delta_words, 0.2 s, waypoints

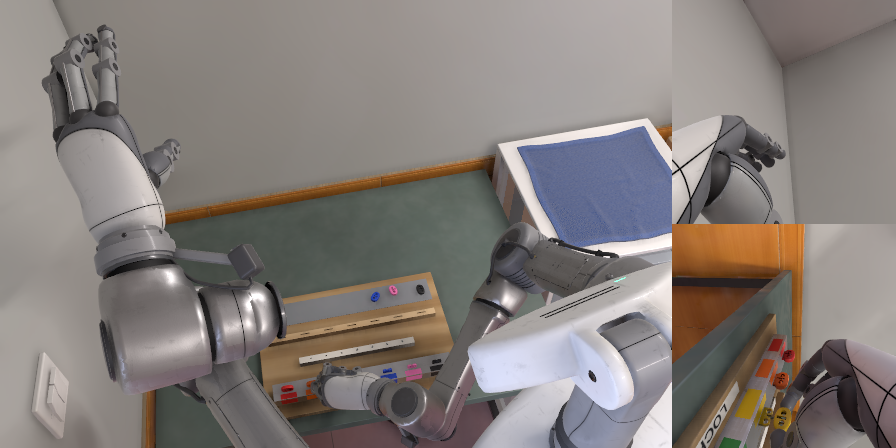R -88 1181 622, -17 58 80, -98 -7 -16, 9, tips 17 33 122, 19 68 124, 7 48 69, -11 45 61. L -213 383 493, -4 17 98, 37 92 -14, 104, tips 9 10 133, 25 -112 135, 6 -113 135, -11 -113 131. Base. Camera 1235, -6 76 65, 100 8 0

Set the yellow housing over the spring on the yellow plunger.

R down 4 tipnear 1 close 9t500504498i500496498m500500500r500500500 L right 0 B500500500
